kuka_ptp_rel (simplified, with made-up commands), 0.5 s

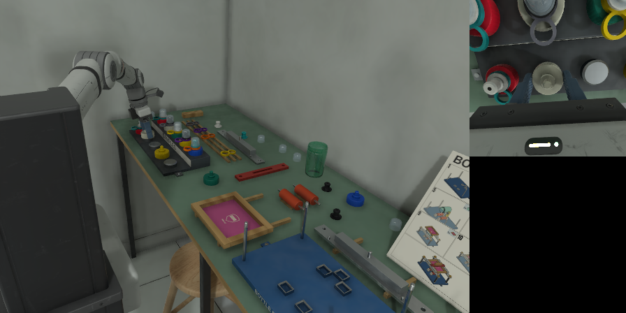R joints 32 73 41 -10 61 64, 689 -439 42, -1 -18 -98, -100 3 0, 50. Torso joints 527. Base. Camera -635 5 631, 75 -49 -45, -53 -85 3

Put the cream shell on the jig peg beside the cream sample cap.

PTP_REL {A1 -0.01, A2 1.08, A3 -0.62, A4 -0.12, A5 -0.42, A6 0.10}
GRIP(47.2)
